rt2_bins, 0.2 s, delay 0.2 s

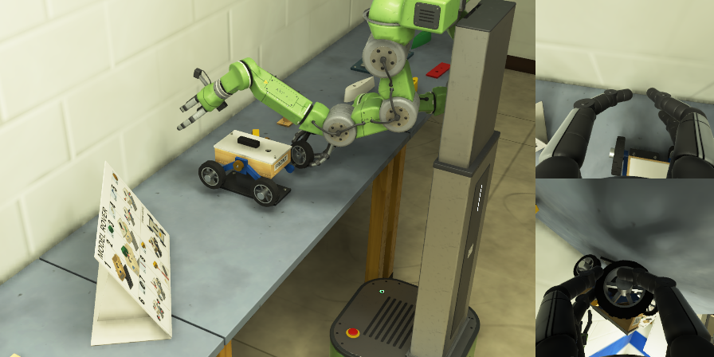R 379 65 72, 56 61 -55, -82 30 -49, 19, tips 18 -37 147, 18 -3 139, -18 48 148, -18 -48 148. L 648 323 260, 76 10 -64, 13 -99 0, 19, tips 18 38 146, 18 2 139, -18 -61 146, -18 61 147. Base. Camera -595 1952 1293, 43 -73 -53, -86 -51 0

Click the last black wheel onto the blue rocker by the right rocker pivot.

0 127 135 127 119 116 139 217 128 128 128 128 128 128 128 128 128 128 128 128 128 128 128 128 128 128 215 128 128 128 128 128 128 128 128 128 128 128 128 128 128 128
